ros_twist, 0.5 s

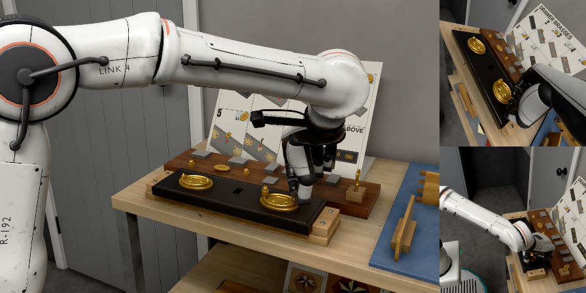R 563 -202 62, 0 0 -100, 85 52 0, 2, tips 25 50 155, 26 82 157, 9 63 102, -14 59 91, -30 57 82. Base. Camera -158 -458 471, 80 47 -37, 50 -87 -3

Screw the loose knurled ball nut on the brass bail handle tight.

twist: {linear: {x: 0.000, y: 0.000, z: 0.000}, angular: {x: 0.00, y: 0.00, z: 0.00}}
gripper: {position: 0.000}
thumb: {thumb_x: -0.028, thumb_y: 0.013, thumb_z: -0.001}
index: {index_x: 0.026, index_y: -0.013, index_z: -0.001}
middle: {middle_x: 0.000, middle_y: 0.000, middle_z: 0.000}
ring: {ring_x: 0.000, ring_y: 0.000, ring_z: 0.000}
little: {little_x: 0.000, little_y: 0.000, little_z: 0.000}
cmd_vel: {linear: {x: 0.000, y: 0.000}, angular: {z: 0.000}}
